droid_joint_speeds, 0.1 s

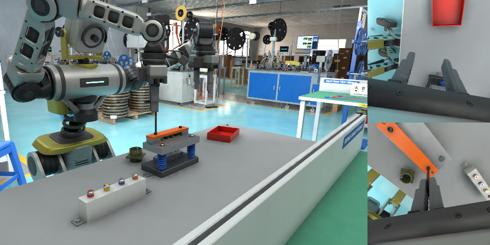R joints 144 -2 -141 78 -22 73 161, 454 -24 994, 0 0 -100, 87 -50 0, 5. L joints 141 63 -116 105 -63 104 -49, 375 310 1022, 0 0 -100, 100 0 0, 50. Torso joints 285. Base. Camera 1033 -564 1143, -63 74 -24, 75 66 2

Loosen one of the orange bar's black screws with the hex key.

[-0.02, 0.00, -0.01, 0.04, -0.01, -0.06, 0.01, 1.00, 0.00, 0.00, 0.00, 0.00, 0.00, 0.00, 0.00, 0.55, 0.000, 0.000, 0.000, 0.00]
